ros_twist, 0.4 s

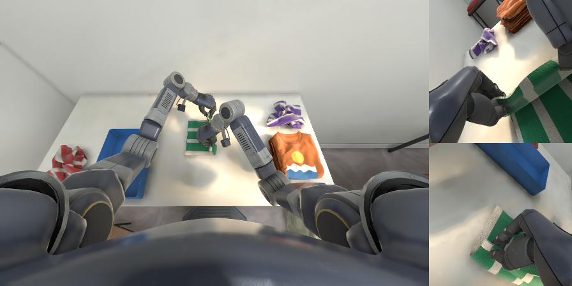R 406 26 71, 0 -13 -99, 0 99 -13, 3, tips 18 32 125, 21 51 126, 7 50 125, -13 47 122, -28 49 109. L 570 24 77, 1 -12 -99, 0 99 -12, 0, tips 14 -37 124, 22 -51 126, 2 -47 126, -13 -47 122, -27 -49 109. Base. Head 0 62. Camera 98 0 666, 47 0 -88, 0 -100 0

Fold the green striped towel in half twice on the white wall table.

right_twist: {linear: {x: 0.001, y: 0.043, z: 0.001}, angular: {x: -0.18, y: 0.01, z: -0.01}}
right_gripper: {position: 0.000}
right_thumb: {thumb_x: 0.000, thumb_y: 0.000, thumb_z: 0.000}
right_index: {index_x: 0.000, index_y: 0.000, index_z: 0.000}
right_middle: {middle_x: 0.000, middle_y: 0.000, middle_z: 0.000}
right_ring: {ring_x: 0.000, ring_y: 0.000, ring_z: 0.000}
right_little: {little_x: 0.000, little_y: 0.000, little_z: 0.000}
left_twist: {linear: {x: 0.002, y: 0.058, z: 0.016}, angular: {x: -0.14, y: 0.00, z: -0.01}}
left_gripper: {position: 0.000}
left_thumb: {thumb_x: 0.000, thumb_y: 0.000, thumb_z: 0.000}
left_index: {index_x: 0.000, index_y: 0.000, index_z: 0.000}
left_middle: {middle_x: 0.000, middle_y: 0.000, middle_z: 0.000}
left_ring: {ring_x: 0.000, ring_y: 0.000, ring_z: 0.000}
left_little: {little_x: 0.000, little_y: 0.000, little_z: 0.000}
cmd_vel: {linear: {x: 0.000, y: 0.000}, angular: {z: 0.000}}
head: {pan: 0.00, tilt: 0.00}
